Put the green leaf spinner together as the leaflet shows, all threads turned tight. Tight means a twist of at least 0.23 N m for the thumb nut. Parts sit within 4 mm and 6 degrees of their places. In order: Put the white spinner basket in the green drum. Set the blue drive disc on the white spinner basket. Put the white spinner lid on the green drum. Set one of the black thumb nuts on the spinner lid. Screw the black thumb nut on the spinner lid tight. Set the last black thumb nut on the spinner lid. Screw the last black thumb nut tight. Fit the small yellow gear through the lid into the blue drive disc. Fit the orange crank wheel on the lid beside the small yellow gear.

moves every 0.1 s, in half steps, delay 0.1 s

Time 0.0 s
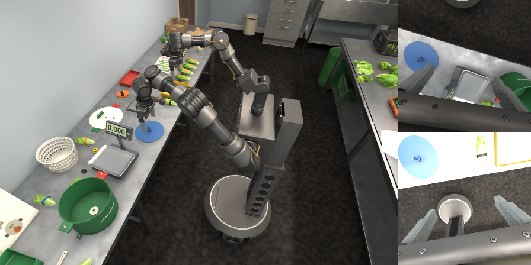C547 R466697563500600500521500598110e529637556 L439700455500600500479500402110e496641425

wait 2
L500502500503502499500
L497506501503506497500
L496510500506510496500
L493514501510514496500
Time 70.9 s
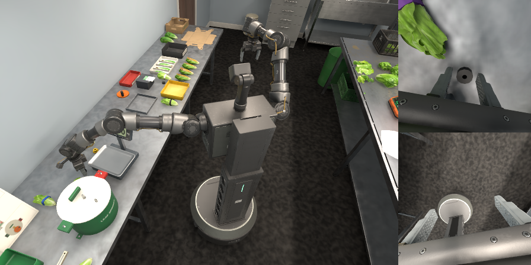C547 R592697616500600500597500526110e615638557 L334784435500600500444500583045e400691448

L500498500500500500460
L502498501500500500460
hold
hold
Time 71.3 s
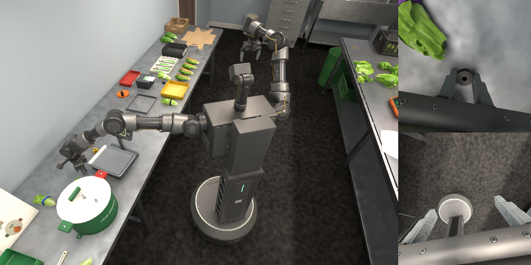C547 R592697616500600500597500526110e615638557 L334784435500600500445500583028e400692448

hold
L500470500500496500500e502488505
L500440500500488500500
L503418499500464500500
L508416497500442500500
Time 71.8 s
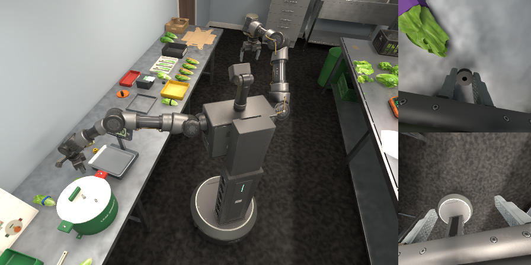C547 R592697616500600500597500526110e615638557 L334778435500600500441500581028e400688449

L518418488500432500500
L531426478501430498500
L544434471501430498500
L554440464498430499500
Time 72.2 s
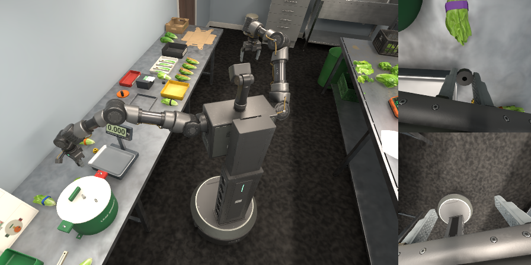C547 R592697616500600500597500526110e615638557 L337761433500600501411500546028e406673447

L557440461498430499500
L556440462500430500500
L556440462501430498500
L556440462499430497500
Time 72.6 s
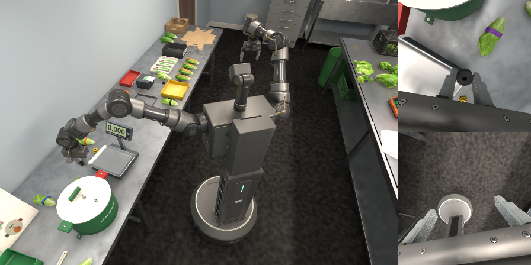C547 R592697616500600500597500526110e615638557 L349749425499600500400499495028e415657443

L557440461499430497500
L558444463500430500500e553448481
L563452463500430500500
L564464464500434500500
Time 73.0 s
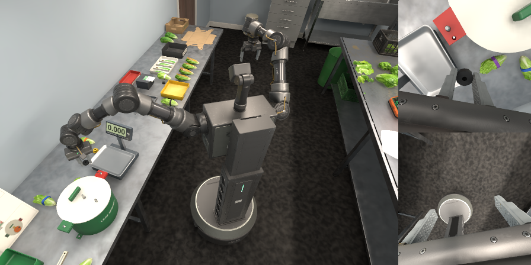C547 R592697616500600500597500526110e615638557 L361736416500600500416500446028e427645437

L562478469499440497500
L555490477499450497500
L531496487500472500500
L510500496500490500500
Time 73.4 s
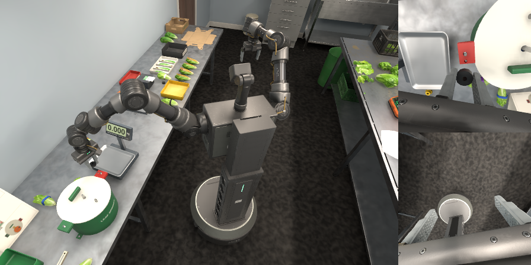C547 R592697616500600500597500526110e615638557 L374731410500600500447500415028e437637432

hold
hold
hold
hold
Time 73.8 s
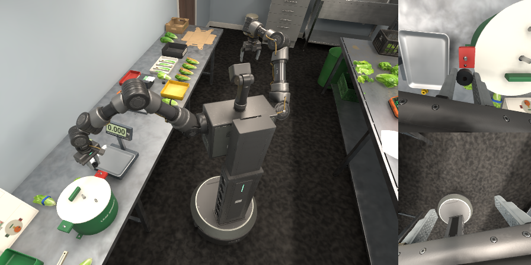C547 R592697616500600500597500526110e615638557 L375731409500600500451500413028e438637432

L511520494
L519544490
L516550492
L509542495
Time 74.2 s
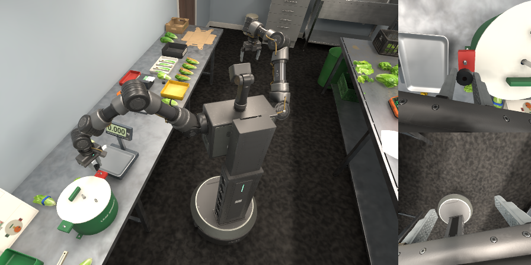C547 R592697616500600500597500526110e615638557 L377736408500600500451500413028e438638430

L503526499
hold
hold
L502498501
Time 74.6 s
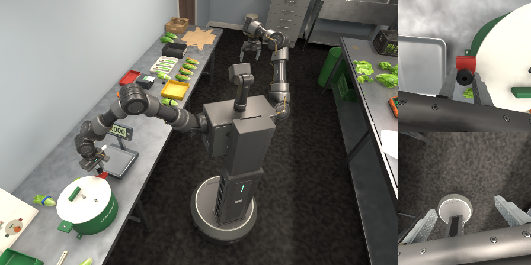C547 R592697616500600500597500526110e615638557 L378742408500600500451500413028e437640428

hold
L500504500
L500510500e494502504
L503512499
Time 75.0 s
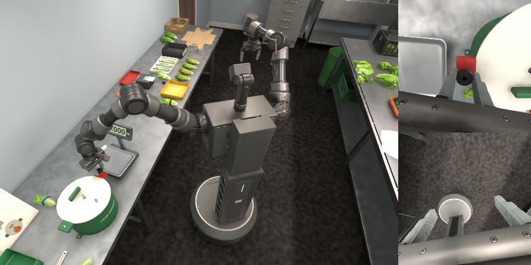C547 R592697616500600500597500526110e615638557 L378742408500600500451500413028e437640428

L501510498
L500510500
hold
hold
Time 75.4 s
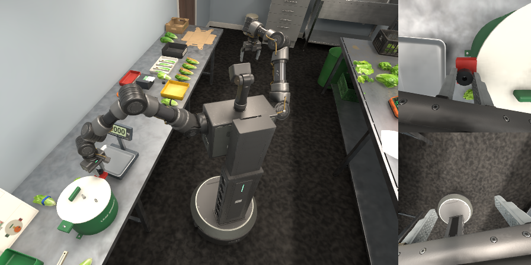C547 R592697616500600500597500526110e615637557 L379744408500600500451500413028e436641428

L500500500
hold
L500500500500520500500
L500500500500562500500
L500500500500598500500
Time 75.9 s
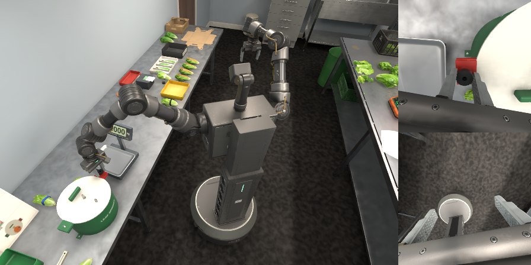C547 R592697616500600500597500526110e615637557 L379744408500600500446500416028e435641428

L500500500500612500500e486498533
L500500500500614500500
L500500500500610500500
L500500500500612500500
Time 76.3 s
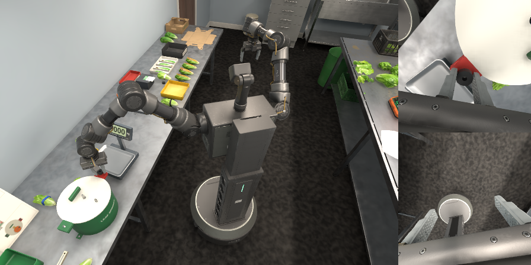C547 R592697616500600500597500526110e615638557 L379744408500600500403500476028e433640434

L500500500500612500500e482506534
L500500500500614500500
L500500500500612500500
L500500500500612500500
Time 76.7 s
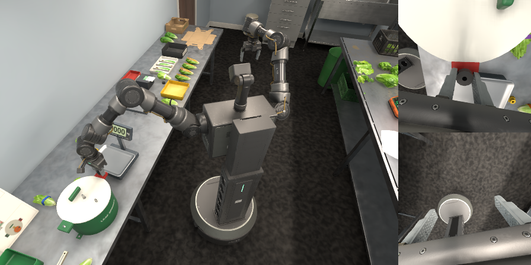C547 R592697616500600500597500526110e615638557 L379744408500600500416500555028e429641441

L500500500500612500500e477512530
L500500500500612500500
L500500500500612500500
L500500500500612500500
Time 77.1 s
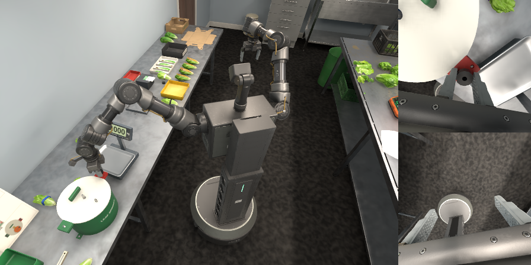C547 R592697616500600500597500526110e615637557 L379744408500600500483500599028e425644447

L500500500500612500500
L500500500500612500500
L500500500500614500500e477524525
L500500500500612500500
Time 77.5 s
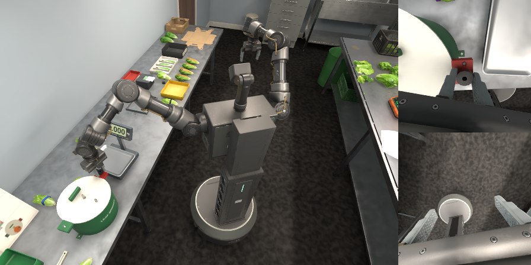C547 R592697616500600500597500526110e615637557 L379744408500600500561500579028e421647451

L500500500500612500500
L500500500500612500500
L500500500500612500500
L500500500500612500500
